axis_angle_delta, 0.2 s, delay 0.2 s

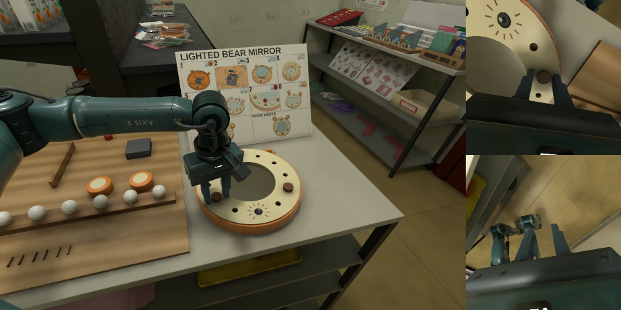R 316 -315 157, 0 0 -100, -6 -100 0, 30. L 426 162 53, 0 -1 -100, -67 74 0, 34. Base. Head 17 39. Camera 111 25 447, 74 23 -63, 30 -96 0

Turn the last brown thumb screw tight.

right position: 0.0 0.0 0.0
left position: 0.0 0.0 0.0; rotation: 0.01 0.00 1.00 6.6; gripper: 1.9
base: 0.0 0.0 0.0
head: -0.1 0.0
